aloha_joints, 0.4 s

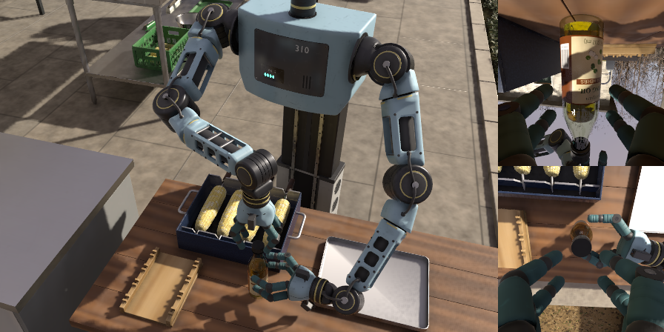R joints 65 -1 -79 75 -117 93 147, 435 80 226, 0 0 -100, -27 96 0, 43, tips 19 -30 131, 19 30 131, -19 30 131, -19 -30 131. L joints 27 30 -62 46 -29 73 -42, 417 94 97, 2 -99 -12, 100 2 0, 66, tips 19 41 131, 19 -41 131, -19 -40 131, -19 41 131. Torso joints 927. Base. Camera 1092 431 1068, -67 -38 -64, -48 87 -1
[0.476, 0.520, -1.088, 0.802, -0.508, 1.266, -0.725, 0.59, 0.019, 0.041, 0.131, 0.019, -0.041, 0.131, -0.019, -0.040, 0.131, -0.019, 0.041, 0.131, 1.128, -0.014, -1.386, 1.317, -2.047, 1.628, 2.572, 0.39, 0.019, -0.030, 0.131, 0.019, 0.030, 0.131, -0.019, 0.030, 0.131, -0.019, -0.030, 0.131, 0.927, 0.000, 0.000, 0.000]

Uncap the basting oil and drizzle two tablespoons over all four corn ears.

[0.475, 0.494, -1.091, 0.806, -0.515, 1.237, -0.723, 0.55, 0.019, 0.039, 0.131, 0.019, -0.039, 0.131, -0.019, -0.039, 0.131, -0.019, 0.039, 0.131, 1.120, -0.018, -1.394, 1.302, -2.054, 1.614, 2.567, 0.39, 0.019, -0.029, 0.131, 0.019, 0.029, 0.131, -0.019, 0.029, 0.131, -0.019, -0.030, 0.132, 0.927, 0.000, 0.000, 0.000]
